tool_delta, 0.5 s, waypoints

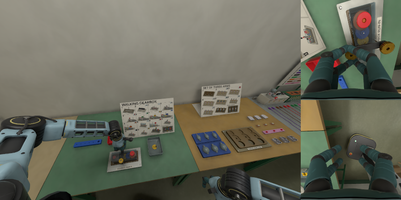R 291 650 70, 0 100 -1, 13 -1 -99, 41, tips 19 -29 131, 19 28 131, -19 28 131, -19 -29 131. L -195 688 305, 0 100 0, -8 0 -100, 0, tips 20 -2 126, 19 -9 132, -19 1 127, -19 8 133. Base. Camera 779, 0 66 76, 100 0 0

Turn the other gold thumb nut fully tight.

R500500500500500500501i500500500m500500500r500500500 L501501501499500513500t498480485i500545462m500532471r500453458 B500500500
